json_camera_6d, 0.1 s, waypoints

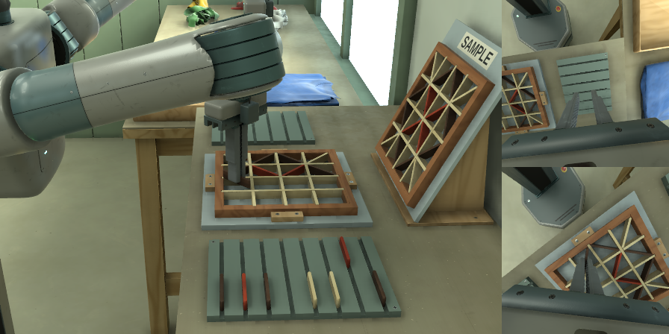R -28 14 1269, 0 90 43, 67 -32 67, 5. L 7 -246 1546, 0 90 43, -4 -43 90, 30. Camera 602, 0 -90 -43
{"right": {"position": [-0.028, 0.014, 1.269], "rotation": [-0.746, -0.289, 0.600, 0.666, -0.320, 0.674], "gripper": 0.005}, "left": {"position": [0.007, -0.246, 1.546], "rotation": [-0.999, 0.016, -0.041, -0.044, -0.430, 0.902], "gripper": 0.030}}

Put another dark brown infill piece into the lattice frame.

{"right": {"position": [-0.028, 0.022, 1.272], "rotation": [-0.746, -0.290, 0.600, 0.666, -0.319, 0.674], "gripper": 0.000}, "left": {"position": [0.007, -0.246, 1.546], "rotation": [-0.999, 0.003, -0.050, -0.046, -0.430, 0.902], "gripper": 0.030}}
